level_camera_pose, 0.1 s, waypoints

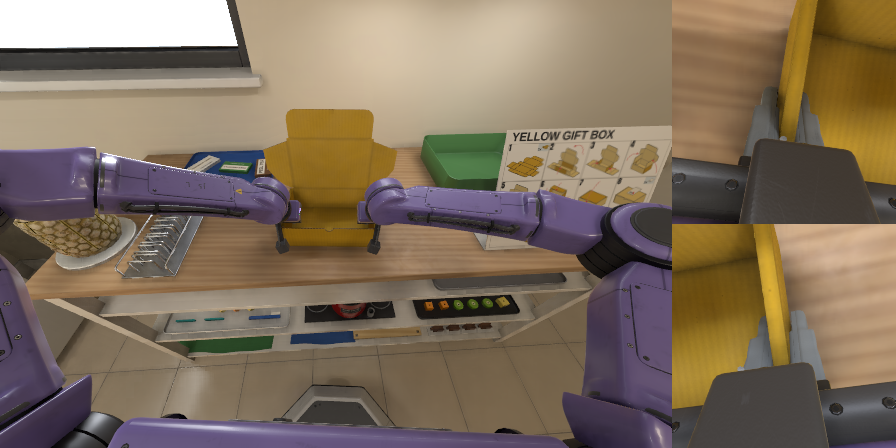R 101 470 444, 0 83 56, 100 0 0, 14. L -134 467 445, 1 82 57, 100 0 -1, 13. Base. Head 2 48. Camera 500, 0 74 67, 100 0 0
R525617361500583556600500500014 L466617361501582557600500499013 B500500500 E500500

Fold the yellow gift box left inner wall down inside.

R525619361499582557600500502010 L467620362501582558600499500007 E496500
